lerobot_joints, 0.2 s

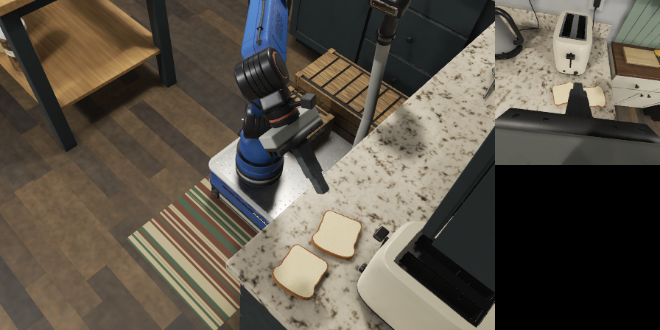R joints -40 -2 81 35 70 129, 652 443 210, 2 72 -70, 100 -2 0, 0. Camera 1156 701 1042, -42 -40 -81, -71 70 2
{"j1.pos": -40.2, "j2.pos": -2.3, "j3.pos": 81.2, "j4.pos": 34.6, "j5.pos": 70.4, "j6.pos": 128.6, "grip.pos": 0}

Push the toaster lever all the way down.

{"j1.pos": -41.6, "j2.pos": -1.5, "j3.pos": 80.7, "j4.pos": 34.9, "j5.pos": 69.5, "j6.pos": 129.0, "grip.pos": 0}
